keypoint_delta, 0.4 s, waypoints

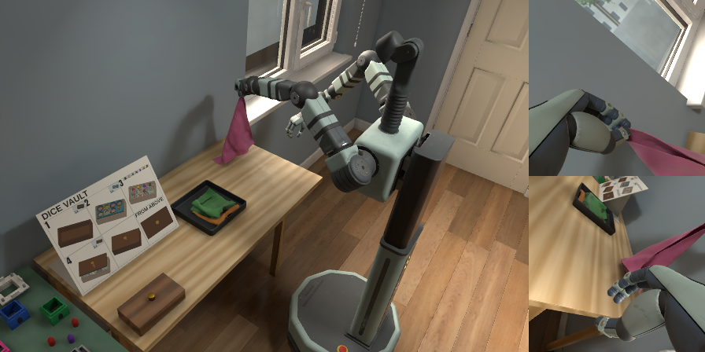R 222 1072 1683, -13 99 -8, -90 -15 -40, 29, tips 12 18 104, 20 60 105, 5 60 105, -8 34 56. L -30 862 1639, -14 92 36, 34 39 -86, 0, tips 13 -37 103, 19 -45 105, 6 -44 104, -9 -36 47. Base. Camera 1194, 5 62 79, 100 -8 0

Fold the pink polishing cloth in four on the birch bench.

R500500500504500502496499498t500499500i500500500m500500500r500500500 L516501501508501498511502500t501489496i499505498m500506497r500500500
